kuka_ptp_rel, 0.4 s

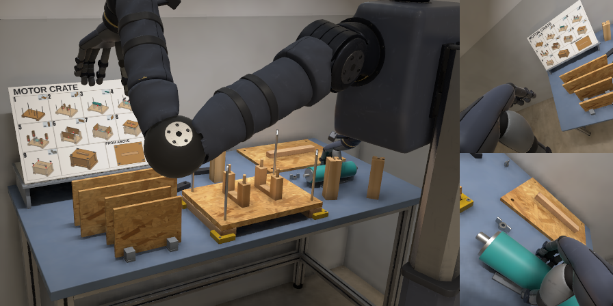R joints 32 61 -71 71 30 -22 62, 509 -490 43, -1 0 -100, 97 -25 -1, 49, tips 17 15 125, 21 79 126, 4 79 125, -13 79 122, -27 77 109. L joints 13 66 27 119 71 -100 17, 430 443 495, 0 0 -100, -100 0 0, 96, tips 15 12 123, 21 -106 124, 4 -106 125, -13 -107 122, -28 -104 102. Torso joints 847. Base. Camera -460 987 737, 66 -66 -35, -69 -72 4

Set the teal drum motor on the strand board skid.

R: PTP_REL {A1 4.00, A2 8.43, A3 1.47, A4 13.88, A5 5.91, A6 -8.73, A7 -2.53}
R: GRIP(33.5)
R: SET_thumb({thumb_x -1.3, thumb_y 0.0, thumb_z -0.6})
R: SET_little({little_x 0.0, little_y -2.2, little_z 0.0})
L: PTP_REL {A1 0.50, A2 0.43, A3 -1.11, A4 -0.16, A5 -0.01, A6 0.46, A7 0.40}
